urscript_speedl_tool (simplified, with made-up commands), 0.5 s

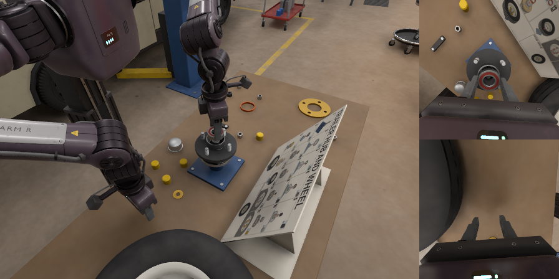R -204 592 320, 0 100 0, -74 0 68, 46. L 1 479 519, 0 100 0, 19 0 -98, 50. Base. Camera 664, -3 71 71, 100 4 0

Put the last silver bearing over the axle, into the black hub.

right: speedl(in_tool([0.000, 0.000, 0.000, 0.00, 0.00, 0.00]), a=5)
right: rq_move(148)
left: speedl(in_tool([0.001, -0.004, 0.001, 0.00, 0.00, 0.00]), a=5)
left: rq_move(165)
set_base([0.000, 0.000, 0.000])
